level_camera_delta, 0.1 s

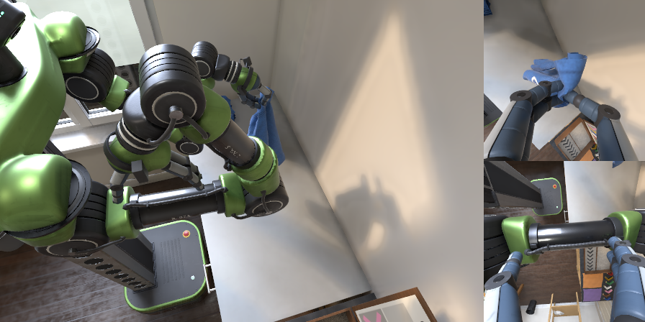R -151 440 233, 0 100 0, 97 0 25, 126, tips 0 -75 146, 12 74 147, -12 74 147. L 66 613 637, 48 87 13, 86 -43 -28, 0, tips 0 7 142, 12 -8 145, -12 -7 144. Base. Camera 1925, 0 83 56, 100 -1 0

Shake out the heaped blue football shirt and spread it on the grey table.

R500500500 L508449498503500492500t500487494i500513494m500511495 B500500500
